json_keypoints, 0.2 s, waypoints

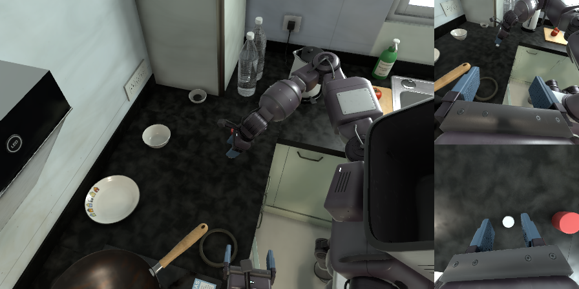R 716 -282 54, 47 11 -88, 22 -97 0, 52. L 549 182 262, 20 -93 -30, -98 -19 -7, 94. Camera 538 435 1050, 19 -57 -80, -96 -29 -2
{"right": {"points": [660.3, -294.9, 159.8, 708.2, -247.1, 54.4, 724.3, -317.5, 54.5]}, "left": {"points": [525.1, 293.7, 298.7, 493.7, 171.1, 258.3, 605.3, 192.7, 266.7]}}

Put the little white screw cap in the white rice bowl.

{"right": {"points": [665.5, -294.3, 153.4, 713.4, -246.4, 48.0, 729.5, -316.8, 48.1]}, "left": {"points": [524.9, 293.7, 298.8, 493.5, 171.1, 258.4, 605.1, 192.8, 266.9]}}
